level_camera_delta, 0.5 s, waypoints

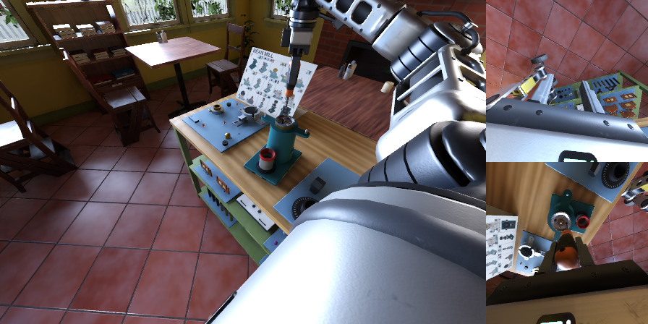R 145 209 539, 0 100 0, -18 0 -98, 33. L -392 336 -2, 0 100 0, -21 0 98, 52. Base. Head -42 47. Camera 1340, 0 73 68, 100 0 0

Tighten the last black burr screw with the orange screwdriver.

R500502501501527500488 L500500501
